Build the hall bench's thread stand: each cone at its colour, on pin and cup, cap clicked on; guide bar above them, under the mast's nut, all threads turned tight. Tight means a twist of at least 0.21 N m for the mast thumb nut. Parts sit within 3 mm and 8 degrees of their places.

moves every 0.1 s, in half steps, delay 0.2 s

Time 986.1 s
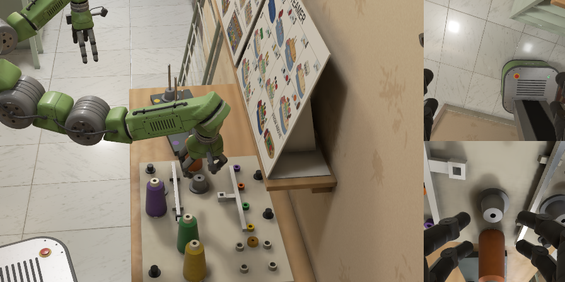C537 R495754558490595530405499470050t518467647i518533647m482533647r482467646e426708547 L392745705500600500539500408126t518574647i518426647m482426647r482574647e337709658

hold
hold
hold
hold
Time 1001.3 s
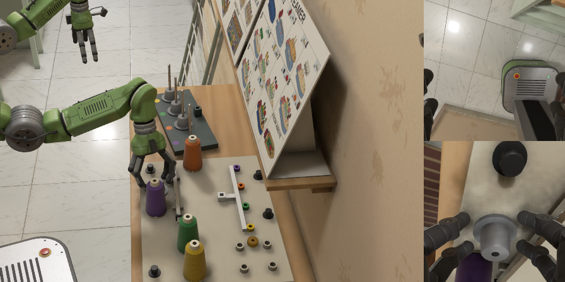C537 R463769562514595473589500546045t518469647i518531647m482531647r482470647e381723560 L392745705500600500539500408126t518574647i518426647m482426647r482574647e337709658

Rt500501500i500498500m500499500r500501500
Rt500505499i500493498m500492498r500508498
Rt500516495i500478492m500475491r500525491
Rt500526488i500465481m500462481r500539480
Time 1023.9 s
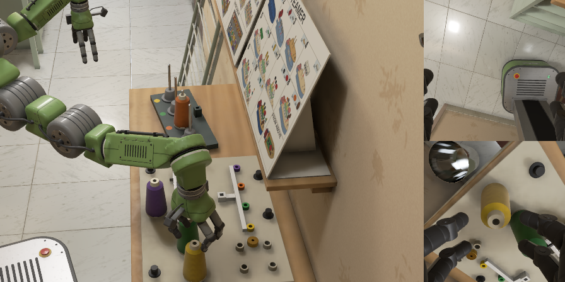C537 R494740485505599509416500554054t518465646i518535646m482535647r482465647e425693518 L392745705500600500539500408126t518574647i518426647m482426647r482574647e337709658

R496552503
R497542501
R497530501
R496514503
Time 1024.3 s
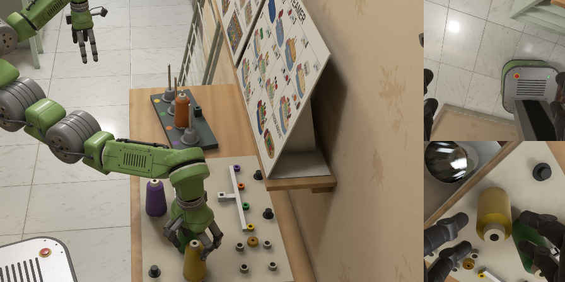C537 R493751485505599509416499554054t518465646i518535646m482535647r482465647e424698518 L392745705500600500539500408126t518574647i518426647m482426647r482574647e337709658

hold
hold
Rt500502501i500498501m500497500r500503500
Rt500508501i500492501m500491500r500509500
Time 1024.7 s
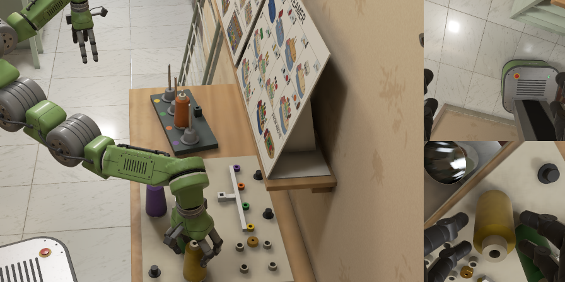C537 R493754485506599509416500554054t518465646i518535646m482535647r482465647e423699518 L392745705500600500539500408126t518574647i518426647m482426647r482574647e337709658

Rt500512501i500488501m500488500r500512500
Rt500512500i500488500m500488500r500512500
Rt500506498i500492498m500492498r500508498
Rt500515494i500478492m500478492r500522492
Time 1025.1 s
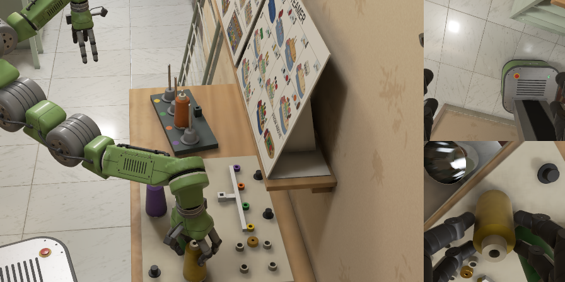C537 R493754485506599509416500554033t518476647i518525647m482525647r482476647e423699518 L392745705500600500539500408126t518574647i518426647m482426647r482574647e337709658

Rt500511495i500484494m500484494r500515494
Rt500513496i500483494m500484494r500516494
Rt500513495i500481493m500483493r500517493
Rt500514495m500482493r500518493
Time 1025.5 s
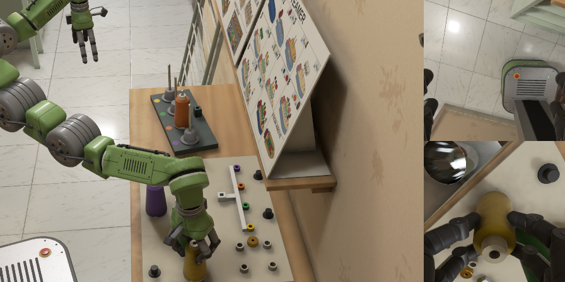C537 R493754485506599509416500554026t519479645i518521646m482520645r482481645e423699518 L392745705500600500539500408126t518574647i518426647m482426647r482574647e337709658

hold
R497494501t499512496m500483494
R497478501r500517494
R501458503
R512446513i500483493m500484494r500516494
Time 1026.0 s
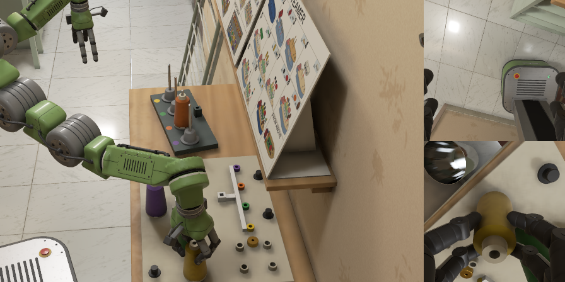C537 R493754485506599509416500554025t519480645i518521646m482520645r482481645e423699518 L392745705500600500539500408126t518574647i518426647m482426647r482574647e337709658

R525444526i500482493m500483494r500517494
R545448545t500514495i500479492m500480493r500520492
R555458564500502500500t500516494i500476490m500478491r500522491
R547466584m500477491r500523490
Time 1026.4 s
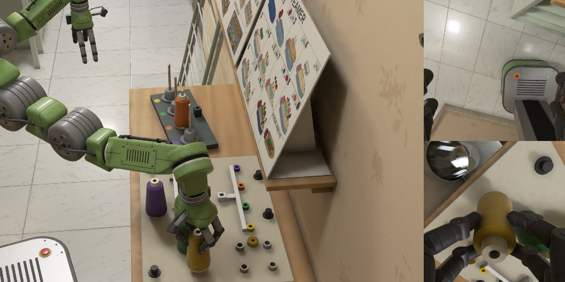C537 R497743488506599509416500554026t519480646i518521646m482520645r482481645e428692520 L392745705500600500539500408126t518574647i518426647m482426647r482574647e337709658

R532470601t499516494m500478491
R516474611t499515494i500477490m500479491r500522491e506516555
R505472614t499514495i500478491m500480492r500521492
R496474614r501520492
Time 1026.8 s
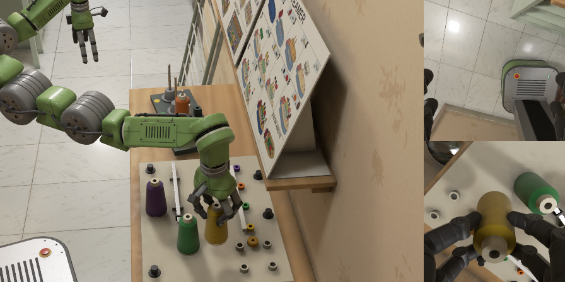C537 R507737506506599509416500555025t519480645i518521646m482519645r482481645e432689529 L393745705500600500539500408126t518574647i518426647m482426647r482574647e337709658

R493472613t499513495i501479492m501481493
R488474613i501479492m501481493r501520492
R487472612502502501500i501480492m501482493r501519492
R483472614
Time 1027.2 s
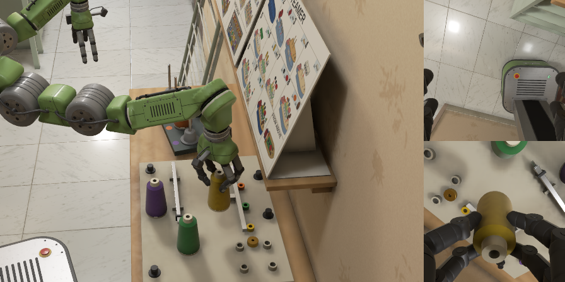C537 R507732530506599508416501555025t519480646i518521646m482519645r482481645e430691541 L392745705500600500539500408126t518574647i518426647m482426647r482574647e337709658

R481470614
R479472613
R479470613
R478470612
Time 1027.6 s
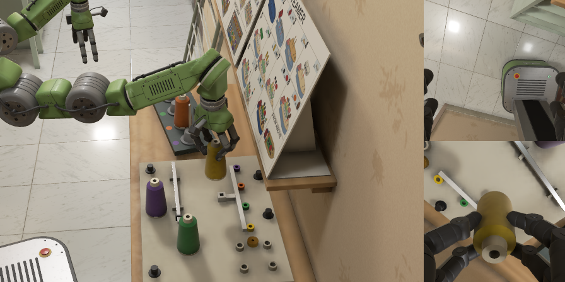C537 R504727553507599508417501555025t519480646i518521646m482519645r482481645e427690553 L392745705500600500539500408126t518574647i518426647m482426647r482574647e337709658

R479470610
R480470611
R482470612
R482470612500498500500
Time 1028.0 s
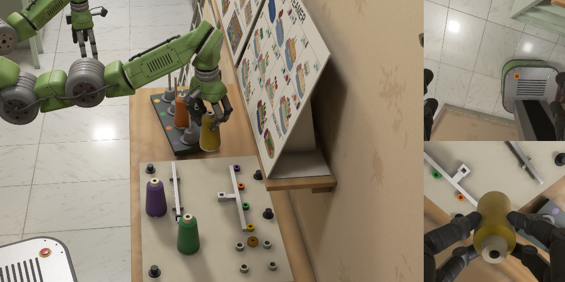C537 R500721576506599509417501555025t519480646i518521646m482519645r482481645e424685564 L392745705500600500539500408126t518574647i518426647m482426647r482574647e337709658

R480472611
R480472611502496501500
R479474608503496499500
R477474609501494498500
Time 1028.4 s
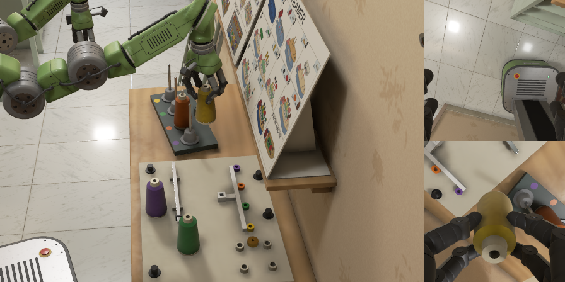C537 R497716599506599508416501555025t519480646i518521646m482519645r482481645e424679575 L392745705500600500539500408126t518574647i518426647m482426647r482574647e337709658

R474476610500494500500
R470478608502494501500i501480492m501482493r501519492
R466482608503492499500i501480492m501482493r501519492
R458486606501492498500i501480492m501482493r501519492e491488558
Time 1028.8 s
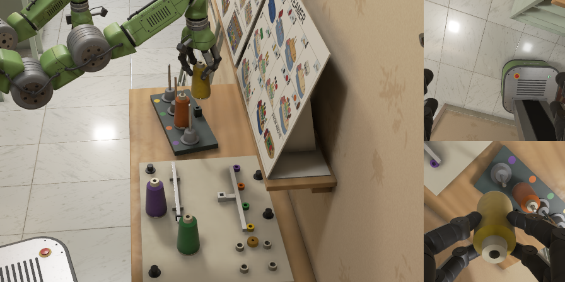C537 R492711623505600508414500551025t519480646i518521646m482519645r482481645e423673587 L392745705500600500539500408126t518574647i518426647m482426647r482574647e337709658

R453488604500492500500i501480492m501482493r501519492e489490557
R445490600500490500500i501480492m501482493r501519492
R442492598503490499500i502480492m502482493r501519492
R438496592503490499500i502480492m502482493r502519492
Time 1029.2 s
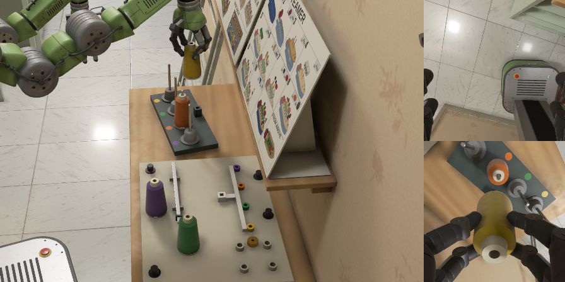C537 R484708645505600509411500546025t519480646i518521646m482519645r482481645e420670599 L392745706500600500539500408126t518574647i518426647m482426647r482574647e337709658

R439496586503490499500i502480492m502482493r502519492
R449502571i502480492m502482493r502519492
R462514548500496500500i502480492m502482493r502519492
R478524527500496500500i502480492m502482493r502519492
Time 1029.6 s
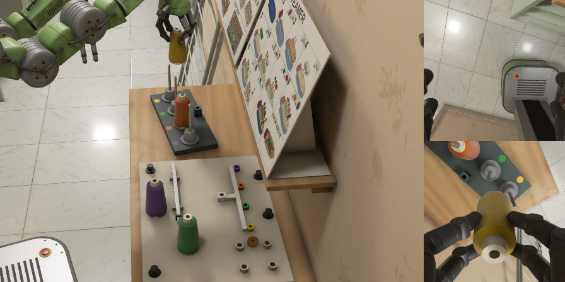C537 R472708665505599510408500540025t519480646i518521646m482519645r482481645e415669608 L392745706500600500539500408126t518574647i518426647m482426647r482574647e337709658

R490530511i502480492m502482493r502519492
R496520500i502480492m502482493r502519492
Ri502480492m502482493r502519492
R497496496i502480492m502482493r502519492
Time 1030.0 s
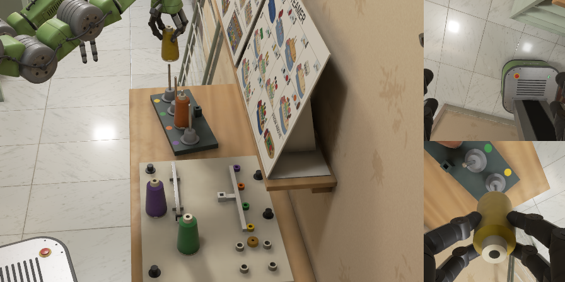C537 R468714671504599509407501538025t519480646i518521646m482519645r482481645e414672610 L392745706500600500539500408126t518574647i518426647m482426647r482574647e337709658

Ri502480492m502482493r502519492
Ri502480492m502482493r502520492
Ri502480492m502482493r502520492
R498498495i502480492m502482493r502520492
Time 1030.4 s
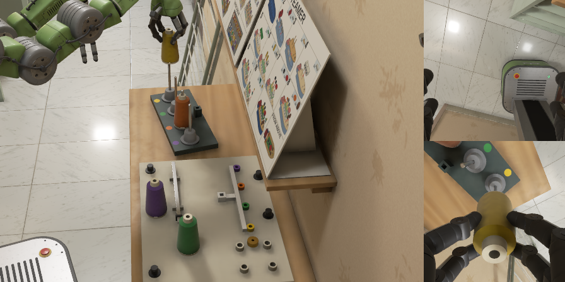C537 R468714671505599510407501538025t519480646i518521646m482519645r482481645e414672610 L392745706500600500539500408126t518574647i518426647m482426647r482574647e337709658

R500498491t499512496i502480492m502482493r502520492
Ri502480492m502482493r502520492
Ri502480492m502482493r502520492
Ri502480492m502482493r502519492
Ri502480492m502483493r502519492
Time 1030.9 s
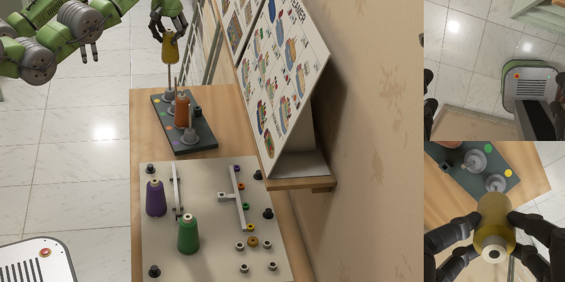C537 R468714670504599510407500538025t519480646i518521646m482519645r482481645e414672610 L392745706500600500539500408126t518574647i518426647m482426647r482574647e337709658

R497498496i502481492m502483493r502519492
R496504496499500502500i502481493m502483494r502519493
R494508495497500501500i502481493m502483494r502519493
R494508495496500500500i502481493m502483494r502519492
R493508496i502481493m502483494r502519492
R493510496497500501500i502481493m502483494r502519492
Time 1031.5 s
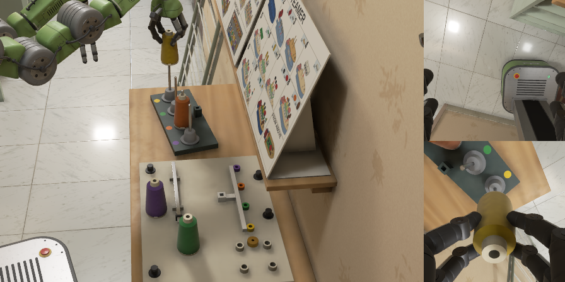C537 R468715670504600508407501538025t519480646i518521646m482519645r482481645e413672610 L392745706500600500539500408126t518574647i518426647m482426647r482574647e337709658

R496516496i503481493m503483494r502519493
R497524496i503481493m503483494r503518493
R500540496i503481493m503483494r503518493
R500560496i503481493m503483494r503518492
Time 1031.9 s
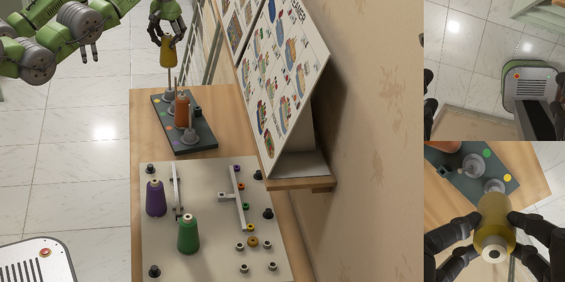C537 R467718670504600506407501538025t519480646i518521646m482520645r482481645e413674610 L392745706500600500539500408126t518574647i518426647m482426647r482574647e337709658

R497578496t499511496i503481493m503483494r503518492
R497588496i503481493m503483494r503518492
R497584496i503481493m503483494r503518493
R497574496t499512496i503481493m503483494r503518493
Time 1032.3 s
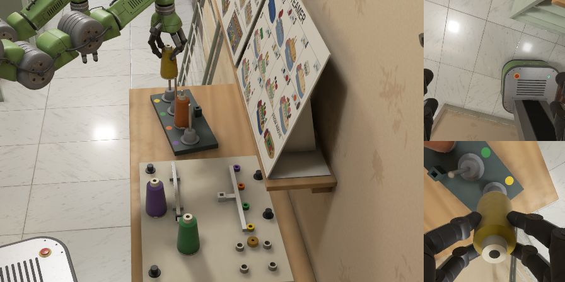C537 R467732670503600506407501538025t519480646i518521646m482520645r482481645e412684610 L392745706500600500539500408126t518574647i518426647m482426647r482574647e337709658

R499560497i503481493m503483494r503519493
R499540497i503481493m503483494r503518493
R497522496t499508497i502487495m502489496r502512495
R497508496t500502499i500497499m500497499r500503499
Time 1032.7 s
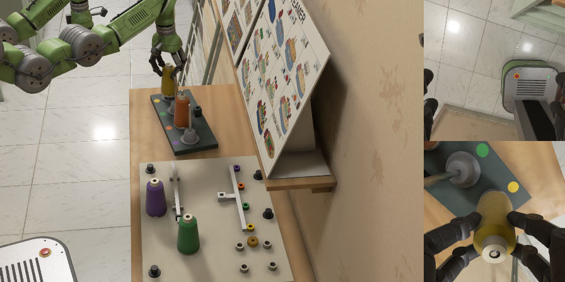C537 R467747670503600506407501538025t519480646i518521646m482520645r482481645e412691609 L392745706500600500539500408126t518574647i518426647m482426647r482574647e337709658

Rt500499500i500501500m500501500r500499500
Rt500499500i500501500m500501500r500499500
Rt500498500i500502500m500502500r500498500
Rt500498500i500502500m500502500r500498500
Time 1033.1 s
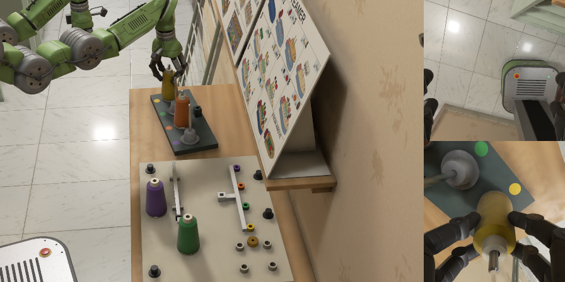C537 R467749670504600506407501538028t519478646i518523646m482521646r482480645e412692609 L392745706500600500539500408126t518574647i518426647m482426647r482574647e337709658

Rt500493500i500507500m500508500r500492500
Rt500487500i500513500m500514500r500486500
Ri500510500m500511500r500489501
Rt500494500m500506500r500493501
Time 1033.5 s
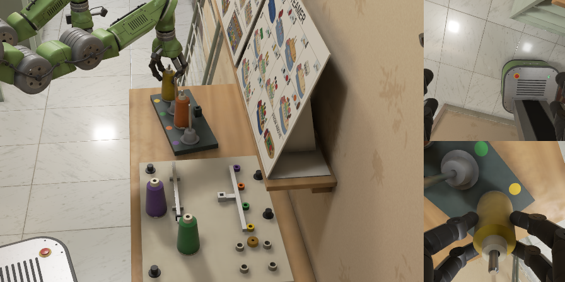C537 R467749670504600506407501538038t519473646i518527646m482526646r482475645e412692609 L392745706500600500539500408126t518574647i518426647m482426647r482574647e337709658

Rm500502501
Ri500500501
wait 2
R498480495
R496458494e503492499
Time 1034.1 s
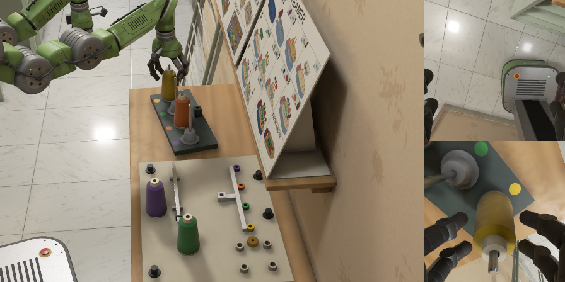C537 R467749670504600506407501538055t519465646i518535647m482535647r482466646e412692609 L392745706500600500539500408126t518574647i518426647m482426647r482574647e337709658

R496436489
R498428481
R504430464499500502500
R512444445
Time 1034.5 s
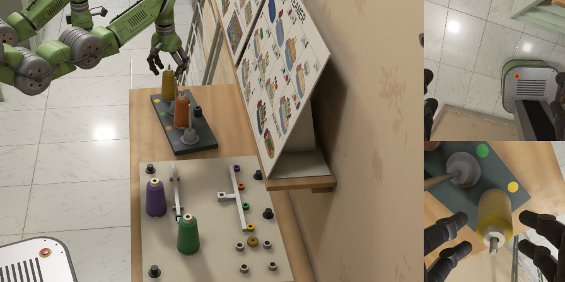C537 R467740669504600507407501538054t519465646i518535647m482535647r482466646e412689608 L392745706500600500539500408126t518574647i518426647m482426647r482574647e337709658

R517460421496498503500
R523474400496496503500
R522488388
R521498386497498501500
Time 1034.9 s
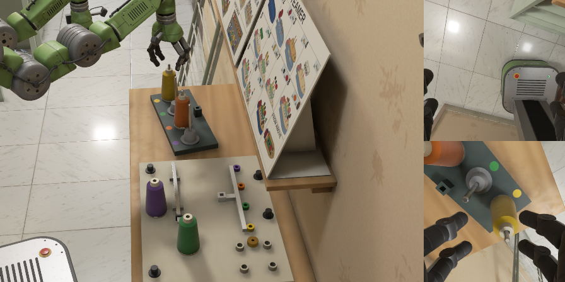C537 R470730656503600506407501537054t519465646i518535647m482535647r482465646e412687600 L392745706500600500539500408126t518574647i518426647m482426647r482574647e337709658

R520504385497498501500
R521504383
R521506383499496502500e498510441
R518508384
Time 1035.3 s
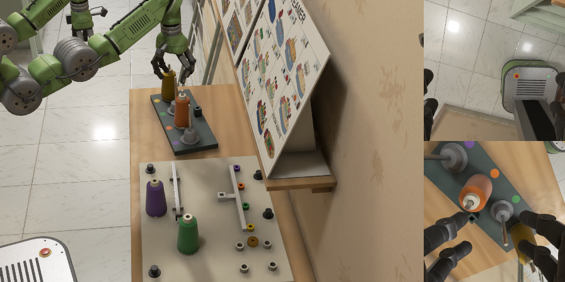C537 R474729633503600505407501536054t519465646i518535647m482535647r482465646e411692587 L392745706500600500539500408126t518574647i518426647m482426647r482574647e337709658

R517510386
R515510385500498500500
R514510386500496500500
R514512386502496501500
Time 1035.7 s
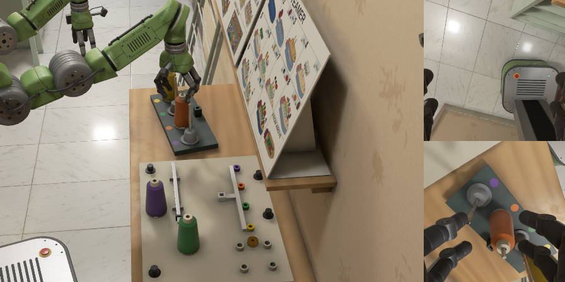C537 R478731610502600506406500534054t519465646i518535647m482535647r482465646e410694575 L392745706500600500539500408126t518574647i518426647m482426647r482574647e337709658

R514512386
R513512386503498499500
R513514386
R512514387501496498500
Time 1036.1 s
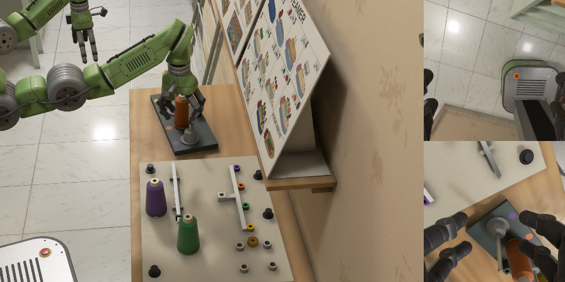C537 R482734587502600508405500532054t519465646i518535647m482535647r482465646e409698564 L392745705500600500539500408126t518574647i518426647m482426647r482574647e337709658

R512514387501496498500
R511512389503498499500
R509512388503498499500
R510508386501496498500
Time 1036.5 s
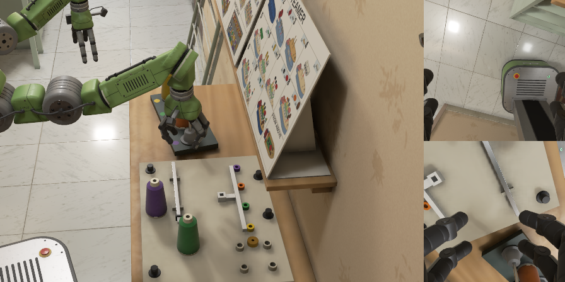C537 R485737563503599510404500529054t519465646i518535647m482535647r482465646e410700555 L392745705500600500539500408126t518574647i518426647m482426647r482574647e337709658

R508506386501496498500
R508502386501496498500
R505500386500496500500
R504494388498496499500e518476451 Le502502501
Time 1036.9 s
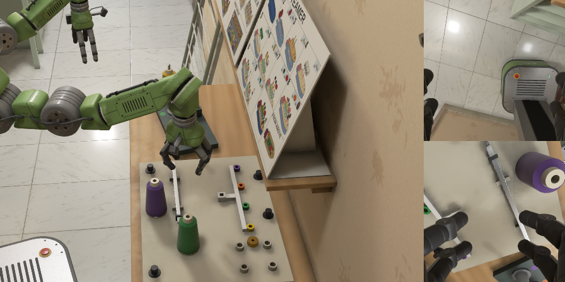C537 R487739540503599512404499527054t519465646i518535647m482535647r482465646e414700544 L392745705500600500539500408126t518574647i518426647m482426647r482574647e337709658

R503488392498496499500
R501482400496496498500
R497490420496496498500
R496500445
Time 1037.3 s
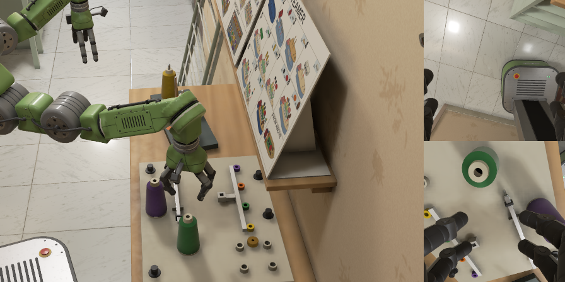C537 R488738517502599513403499524054t519465646i518535647m482535647r482465646e417695533 L392745705500600500539500408126t518574647i518426647m482426647r482574647e337709658

R497516470498498499500
R498524486
R497518496
hold
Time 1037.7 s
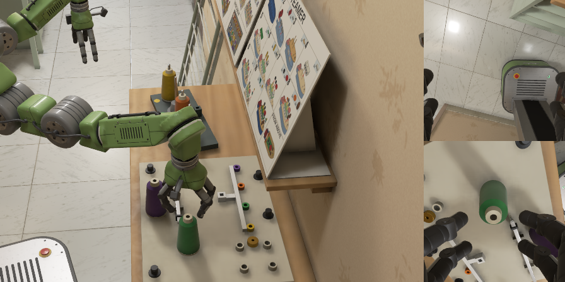C537 R488739506502599512402499522054t519465646i518535647m482535647r482465646e419696529 L392745705500600500539500408126t518574647i518426647m482426647r482574647e337709658

hold
hold
hold
hold
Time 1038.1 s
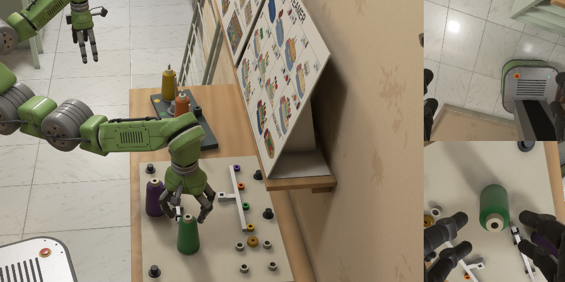C537 R488741505502599511402500522054t519465646i518535647m482535647r482465646e418697529 L392745705500600500539500408126t518574647i518426647m482426647r482574647e337709658

R497496505
hold
hold
hold
R496516503497500501500
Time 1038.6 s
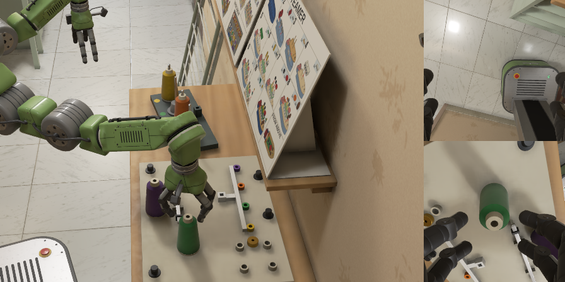C537 R488741506502599511402500522054t519465646i518535647m482535647r482465646e418697530 L392745705500600500539500408126t518574647i518426647m482426647r482574647e337709658

R496536503
R498548504
R497548501
R497540501
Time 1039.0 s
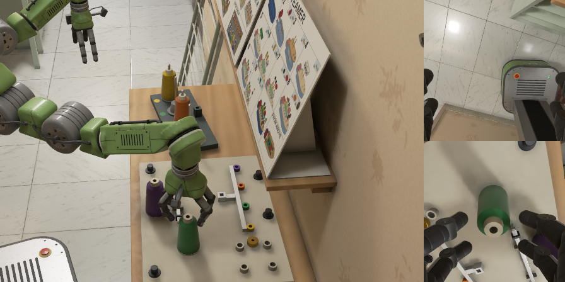C537 R488747506502599510402499522054t519465646i518535647m482535647r482465646e418701530 L392745705500600500539500408126t518574647i518426647m482426647r482574647e337709658

R496530500
R497512501
hold
hold
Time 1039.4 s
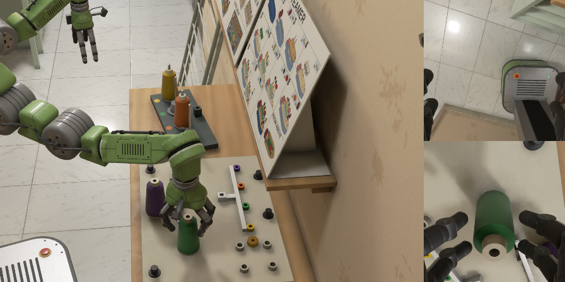C537 R488754506502599510402499522054t519465646i518535647m482535647r482465646e417705530 L392745705500600500539500408126t518574647i518426647m482426647r482574647e337709658

R497498501t500502501i500497500m500497500r500503500
Rt500508501i500491500m500491500r500508500
Rt500511501i500487500m500488500r500512501
Rt500512500i500489500m500488500r500512500
Rt499510497i500486496m500486496r500513496
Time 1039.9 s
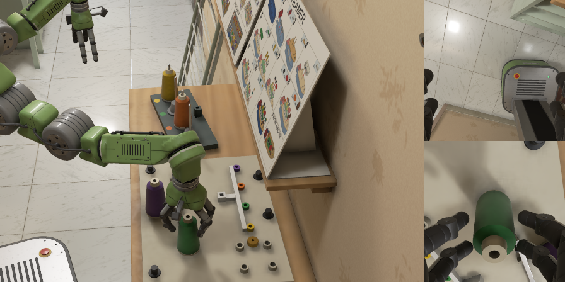C537 R488754506502599510402500522045t519469647i518530647m482530647r482470646e417705530 L392745705500600500539500408126t518574647i518426647m482426647r482574647e337709658

Rt499502500i500499500m500498500r500502500
Rt500505499i500493498m500495499r500506499
Rt500513496i500483494m500485495r500517495
Rt500521492i500471488m500472488r500529488
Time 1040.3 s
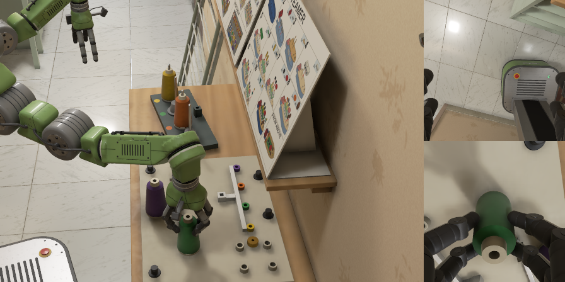C537 R488754506502599510402500522030t518477647i518522647m482522646r482477646e417705530 L392745705500600500539500408126t518574647i518426647m482426647r482574647e337709658

Rt500520492i500471487
Rt500517494i500475490m500477491r500523491
Rt499512496i500481493m500483494r500517494
Rt499508497i500487496m500489496r500511496
